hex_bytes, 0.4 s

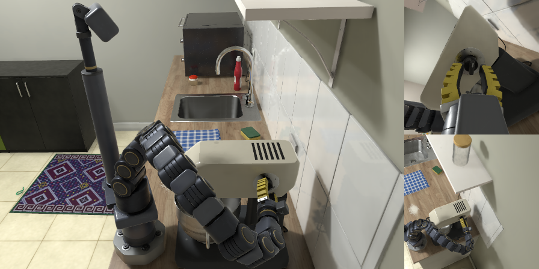R 154 529 582, 18 10 98, 48 86 -17, 31. Camera 819, -1 52 85, 100 2 0

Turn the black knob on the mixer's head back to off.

8077FC7FF800800800FC8
